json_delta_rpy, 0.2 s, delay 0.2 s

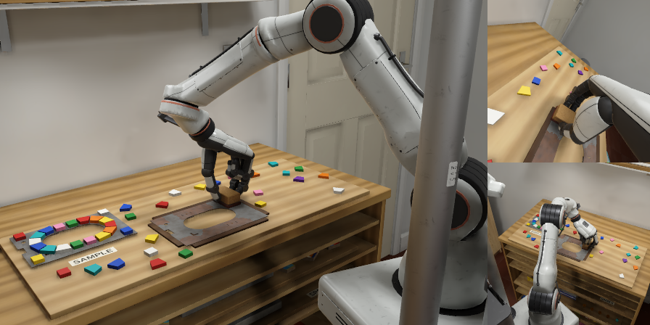R 604 221 45, -1 0 -100, 30 -95 -1, 34, tips 22 39 176, 33 94 178, 9 94 177, -15 61 80, -31 59 73. Base. Camera -536 608 550, 88 -34 -33, -36 -93 -1

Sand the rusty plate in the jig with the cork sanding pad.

{"arm": {"position": {"x": -12.6, "y": 38.6, "z": 0.0}, "grip": 0.14}}
